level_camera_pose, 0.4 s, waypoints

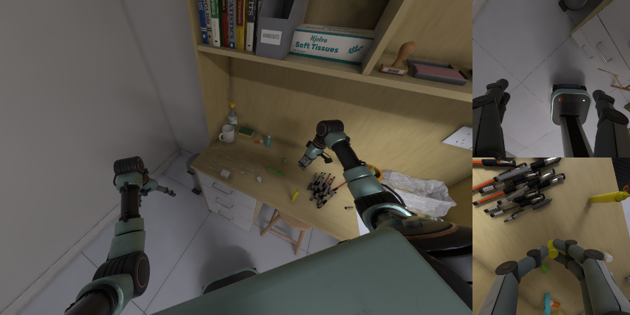R 344 625 482, -7 100 1, -84 -5 -54, 5, tips 0 -12 145, 12 10 146, -12 10 147. L -366 669 325, 0 100 0, 96 0 28, 126, tips 0 75 145, 12 -74 147, -12 -74 147. Camera 1512, 0 76 65, 100 0 0
R586656371493600501416495446005t500500500i500500500m500500500 L408667331500600500596500528126t500500500i500500500m500500500

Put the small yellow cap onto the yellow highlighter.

R574647346490599501428493431000t500510496i500493497m500493497
